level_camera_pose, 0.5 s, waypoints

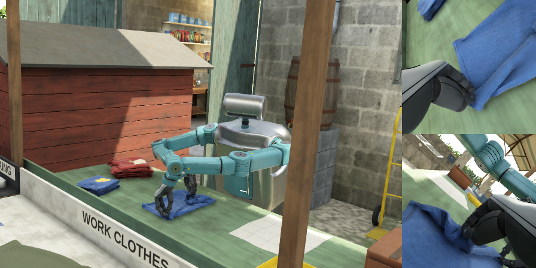R 1 661 1811, 29 88 -37, 55 -47 -69, 0, tips 16 47 121, 19 54 125, 4 53 124. L -96 689 1625, 30 94 -18, 81 -35 -47, 0, tips 15 -48 120, 21 -57 125, 4 -54 124. Base. Camera 718, 1 20 98, 100 -6 0
R500665703529588463555453431000t500500500i500500500m500500500 L476672656530594482581465453000t500500500i500500500m500500500 B500500500

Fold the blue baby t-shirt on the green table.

R498669701531586460553449432000t503517492i500484493m501493496 L476673656t504485492i498516493m500506497
